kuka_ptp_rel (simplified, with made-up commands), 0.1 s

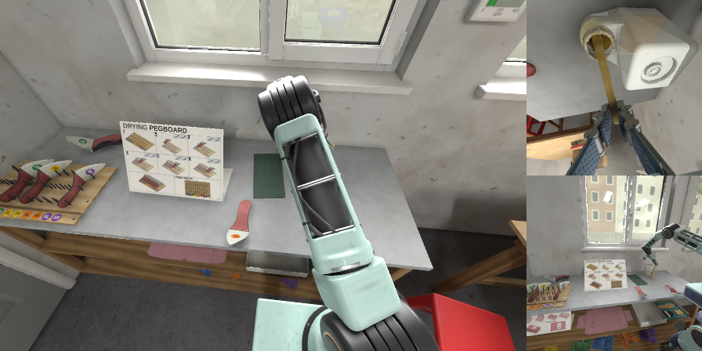R joints -26 60 -26 67 -22 60 106, 674 -49 192, 10 -66 -75, 99 14 1, 13. Torso joints 409. Base. Head 6 49. Camera -2 143 763, 66 7 -75, 10 -99 0

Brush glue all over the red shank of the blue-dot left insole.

PTP_REL {A1 1.51, A2 -0.43, A3 0.94, A4 0.25, A5 0.96, A6 -0.98, A7 -1.33}
GRIP(9.2)
